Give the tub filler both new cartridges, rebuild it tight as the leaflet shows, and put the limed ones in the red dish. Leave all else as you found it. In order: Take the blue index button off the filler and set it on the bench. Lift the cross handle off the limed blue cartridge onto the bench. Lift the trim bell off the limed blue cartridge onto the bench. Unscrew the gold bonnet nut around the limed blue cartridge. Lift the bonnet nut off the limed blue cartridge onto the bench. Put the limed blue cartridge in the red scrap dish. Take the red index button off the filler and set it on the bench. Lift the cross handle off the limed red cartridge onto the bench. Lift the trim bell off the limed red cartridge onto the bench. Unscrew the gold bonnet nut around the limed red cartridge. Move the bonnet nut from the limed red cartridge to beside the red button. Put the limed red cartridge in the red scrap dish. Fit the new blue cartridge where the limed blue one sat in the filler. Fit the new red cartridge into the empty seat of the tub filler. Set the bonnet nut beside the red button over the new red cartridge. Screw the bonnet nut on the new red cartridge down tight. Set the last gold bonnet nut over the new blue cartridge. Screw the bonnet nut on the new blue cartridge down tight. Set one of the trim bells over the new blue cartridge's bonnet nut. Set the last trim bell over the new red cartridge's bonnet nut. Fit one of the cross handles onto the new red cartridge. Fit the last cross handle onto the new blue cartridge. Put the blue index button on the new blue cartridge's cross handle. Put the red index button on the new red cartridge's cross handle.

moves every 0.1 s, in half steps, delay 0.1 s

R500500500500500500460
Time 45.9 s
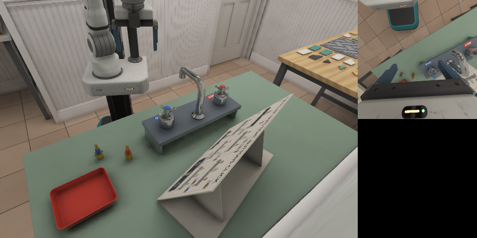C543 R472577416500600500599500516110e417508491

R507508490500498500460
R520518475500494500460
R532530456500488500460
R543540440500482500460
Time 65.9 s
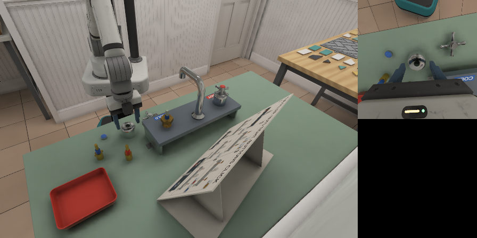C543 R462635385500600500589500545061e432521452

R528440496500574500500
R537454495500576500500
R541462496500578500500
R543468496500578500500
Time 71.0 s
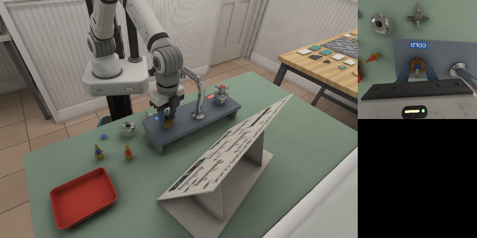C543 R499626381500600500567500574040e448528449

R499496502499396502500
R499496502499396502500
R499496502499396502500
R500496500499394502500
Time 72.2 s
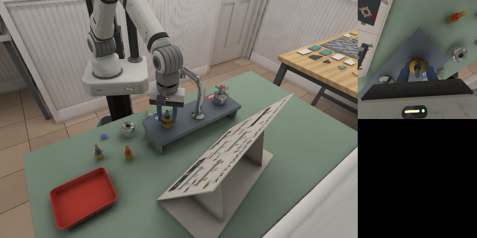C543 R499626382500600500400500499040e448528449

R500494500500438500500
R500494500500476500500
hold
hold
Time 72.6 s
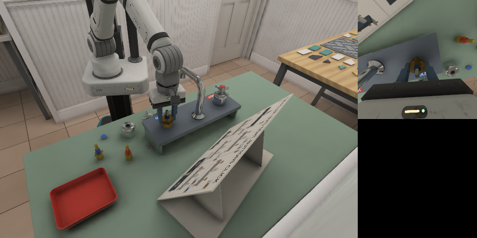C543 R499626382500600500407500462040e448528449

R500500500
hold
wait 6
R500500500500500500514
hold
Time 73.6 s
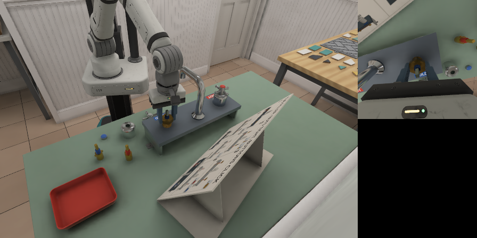C543 R499626382500600500407500462040e448528449

hold
hold
hold
R500498500500528500500
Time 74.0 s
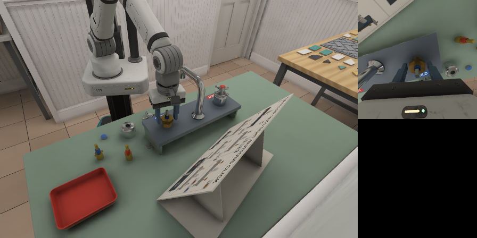C543 R499626381500600500407500462054e448528449

R500496500500572500500
R500496500500600500500
R500498500500608500500
R500500500500610500500
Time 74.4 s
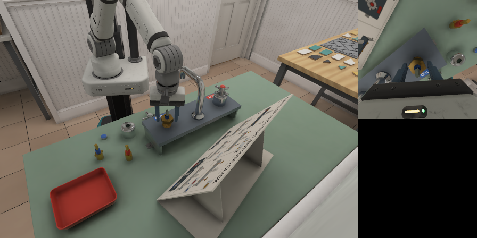C543 R499626381500600500400500505054e448528449

R500502500499610502500
R500502500499608502500
R500500500500608500500
R500498500498608499500
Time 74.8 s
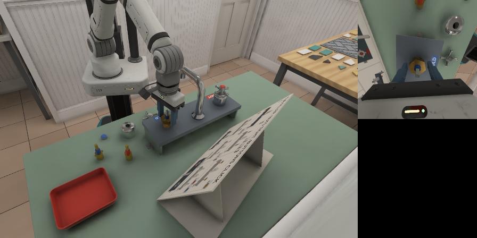C543 R499626381500600500435499576054e448528448

R500498500498608499500
R499500502500608500500
R500500500500610500500
R500500500500610500500
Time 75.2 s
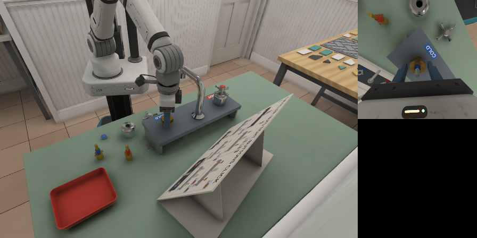C543 R499626381500600500509500600054e448528449

R500500500500608500500
R498500499501608498500
R500500500499608498500
R499498502500608500500
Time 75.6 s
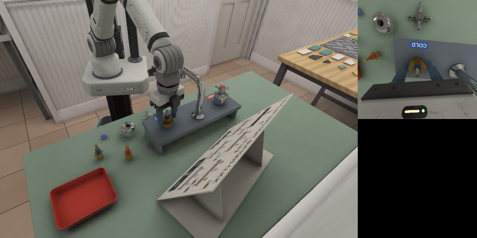C543 R499626381500600500578500562054e448528448

R499498502500608500500
R500500500500610500500
R500500500500610500500
R500500500500608500500
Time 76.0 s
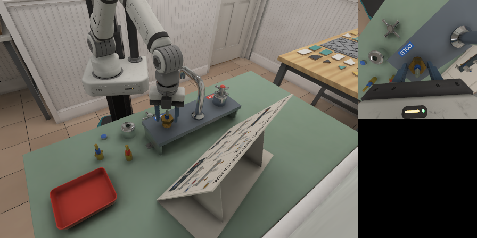C543 R499626381500600500599500486054e448528449

R500500500500608500500
R500500500498608499500
R500498500498608499500
R500498500500610500500
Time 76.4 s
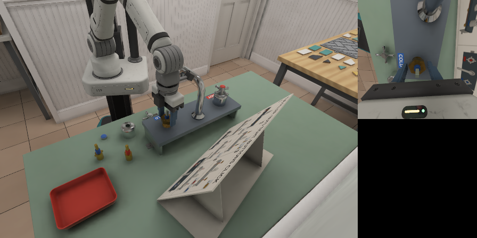C543 R499626381500600500559500419054e448528449

R500500500500610500500
R500500500500580500500
R500500500498536499500
hold
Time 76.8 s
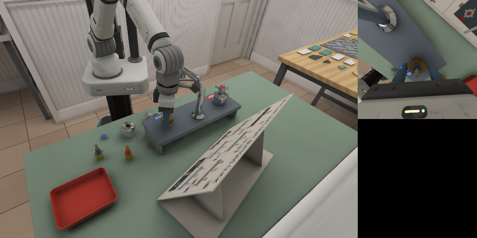C543 R499626381500600500490500400054e448528448

R499500502500500500460
R499498502500500500460
R500498500500500500460
R500500500500500500460
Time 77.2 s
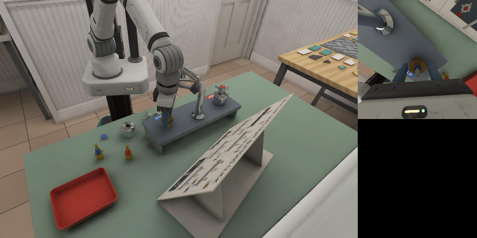C543 R499626381500600500486500401048e448528449

R500500500500500500460
hold
hold
R500500500500472500500
R500500500500428500500
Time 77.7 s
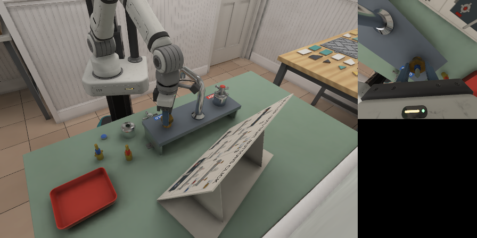C543 R499626381500600500486500401040e448528449

R500498500500400500500
R500498500502392501500
R500498500502392501500
R500498500502392501500
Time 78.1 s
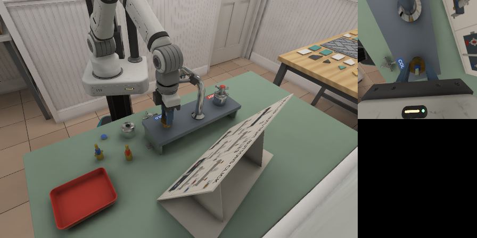C543 R499626381500600500548500412040e448528449

R500498500502392501500
R500498500501390502500
R500498500499390502500
R500498500499392502500
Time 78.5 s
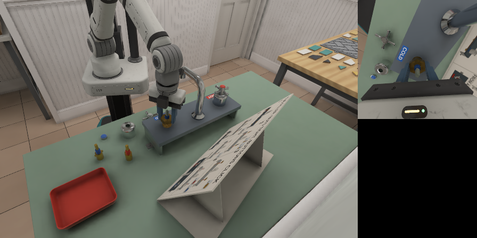C543 R499626381501600500596499474040e448528449

R500498500499392502500
R500498500499390502500
R500498500499390502500
R500498500499392502500
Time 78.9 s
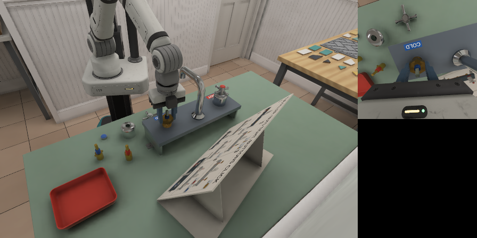C543 R499626381501600500586499551040e448528449

R500498500499392502500
R500498500499390502500
R500498500499390502500
R500498500499392502500
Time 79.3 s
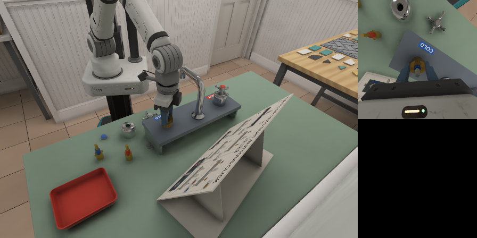C543 R499625381501600501522499597040e448528449

R500498500498392501500
R500498500498390501500
R500498500499390502500
R500498500498392499500
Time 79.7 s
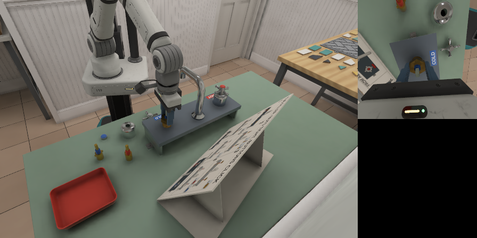C543 R499625381500600501445500584040e448528449

R500498500498392499500
R500498500500390500500
R500498500500390500500
R500498500500392500500
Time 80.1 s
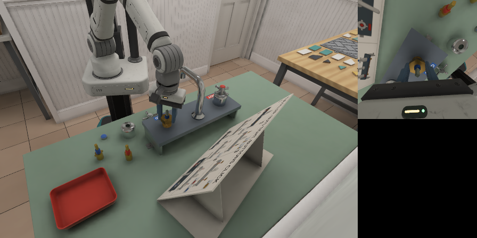C543 R499625381500600501402500518040e448528449

R500498500500420500500
R500498500500462500500
hold
hold
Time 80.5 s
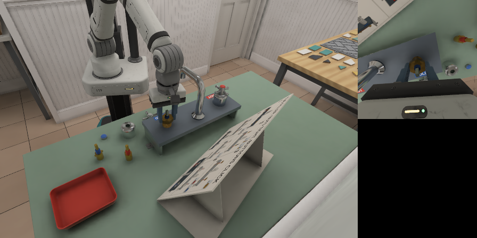C543 R499625381500600500407500463040e448528449

R500498500500500500514
hold
hold
hold
hold
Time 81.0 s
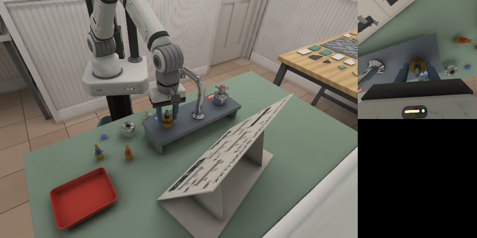C543 R499625381500600500407500462050e448528449

hold
R500500500500510500500
R500500500500550500500
R500500500498588499500
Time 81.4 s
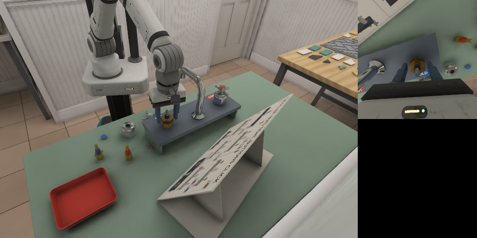C543 R499625381500600500407500463054e448528449

R500500500498606499500
R499500502500608500500
R499502502500608500500
R500502500500608500500
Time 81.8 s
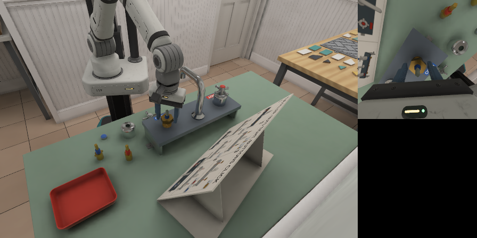C543 R499625381500600500406500535054e448528449

R500500500500610500500
R500500500500610500500
R500500500500608500500
R500498500500608500500
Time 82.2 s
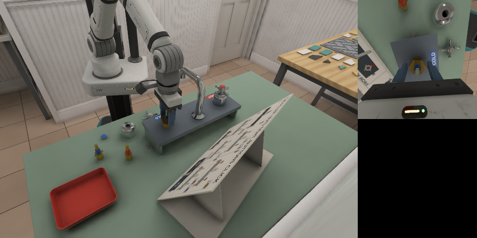C543 R499626381500600500461500592054e448528449

R500498500500608500500
R500500500498608499500
R500500500498610499500
R499498502500610500500
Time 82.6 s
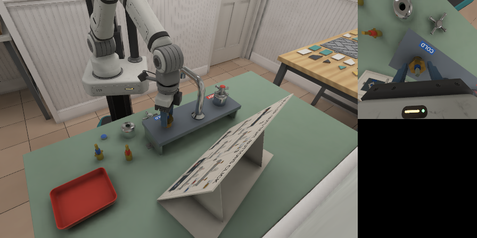C543 R499625381500600500538500592054e448528449

R500498500501608498500
R500500500501608498500
R500500500500608500500
R500500500500608500500
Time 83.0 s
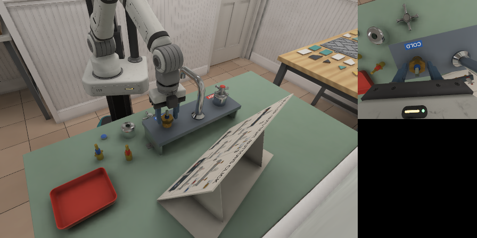C543 R499625381500600500593500536054e448528449

R500500500500608500500
R498500501500610500500
R500500500500610500500
R500500500498608499500
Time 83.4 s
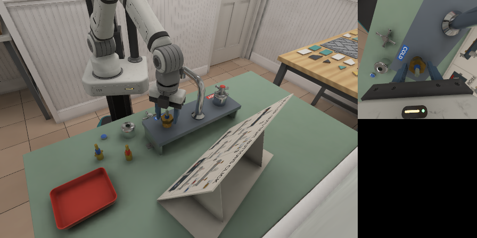C543 R499625381500600500591500458054e448528449

R500500500498608499500
R499498502500608500500
R500498500500608500500
R500500500500600500500
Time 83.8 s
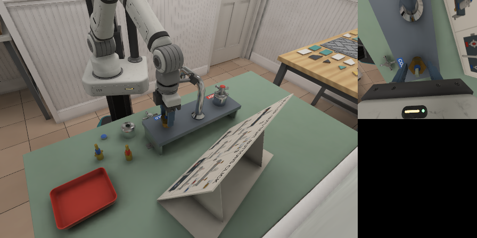C543 R499625381500600500532500405054e448528449

R500500500498560499500
R500500500498520499500
hold
R500500500500500500460
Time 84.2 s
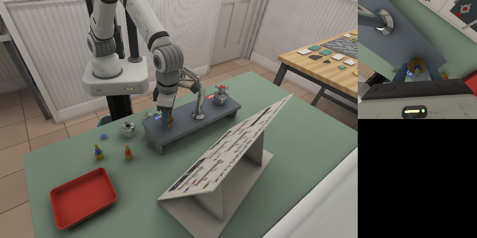C543 R499625381500600500486500401054e448528449

R500498500500500500460
R500498500500500500460
hold
R499500502500500500460
R500500500500500500490
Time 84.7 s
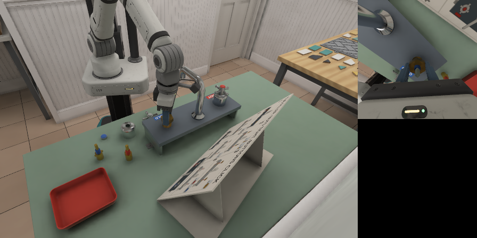C543 R499625381500600500486500401040e448528449

R500500500500490500490
R500500500500450500490
R500500500502412501500
R500498500502394501500
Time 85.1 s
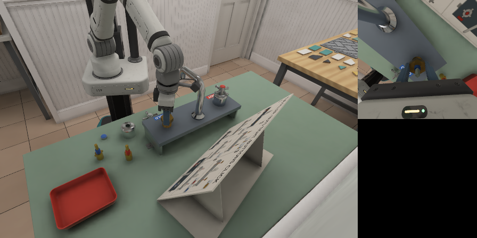C543 R499625381500600500501500400040e448528449

R498498499502392501500
R498498499502392501500
R500498500502392501500
R500498500501390502500
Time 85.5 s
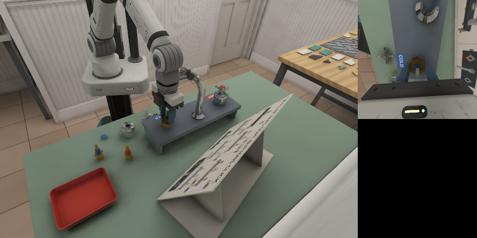C543 R499625382501600500572499430040e448528449

R500498500499390502500
R501498498499392502500
R501498498499392502500
R501498498499390502500
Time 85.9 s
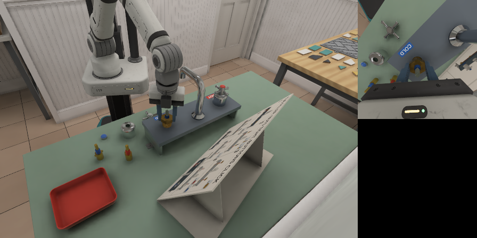C543 R499625382501600500600499503040e448528449

R501498498499390502500
R501498498499392502500
R501498498499392502500
R501498498499390502500
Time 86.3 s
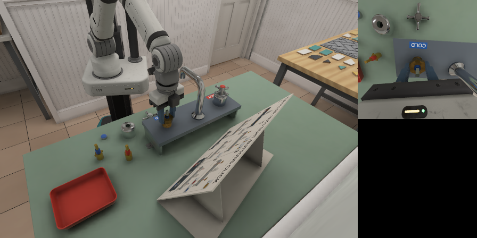C543 R499625382501600501567499574040e448528449

R502498499499390502500
R502498501498390501500
R502498501498390501500
R502498501498392501500
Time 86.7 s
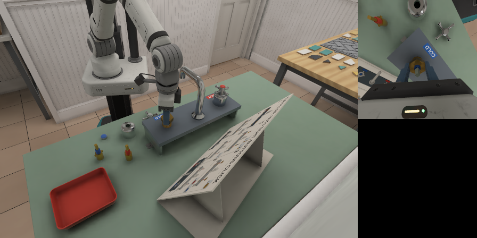C543 R499625381500600501492499600040e448528449

R502498501498392499500
R502498501498390499500
R502498501498390499500
R502498501500392500500
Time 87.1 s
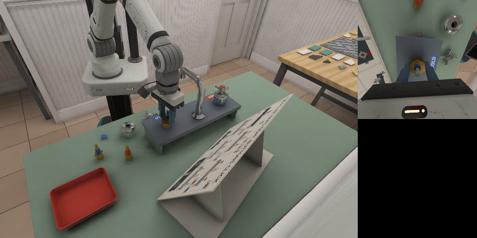C543 R499625381500600501423500563040e448528449

R502498501500392500500
R500498500500390500500
R500498500500400500500
R499498502500440500500
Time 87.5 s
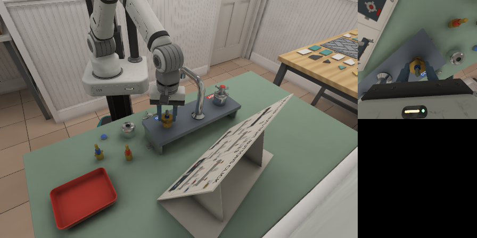C543 R499625381500600500401500488040e448528449

hold
hold
R499498502500500500514
hold
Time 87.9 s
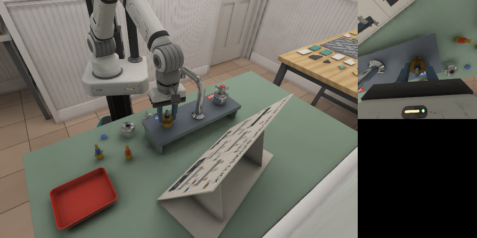C543 R499625381500600500407500463040e448528449

hold
R500498500
hold
R500500500500526500500
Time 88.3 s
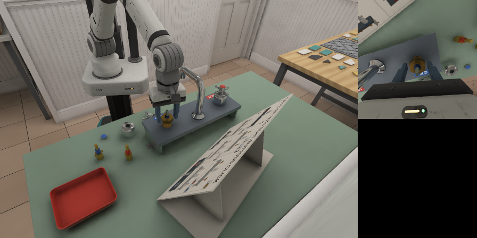C543 R499625381500600500407500463054e448528449

R500502500500568500500
R500502500498594499500
R500500500498602499500
R500500500500602500500
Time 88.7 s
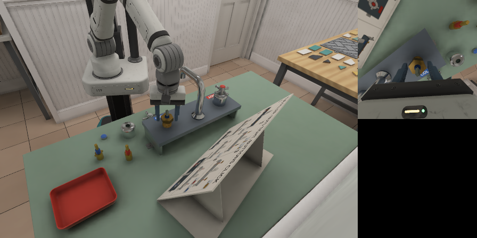C543 R499625381500600500400500503054e448528449

R500500500500602500500
R500502500500604500500
R499500502500604500500
R500500500500602500500
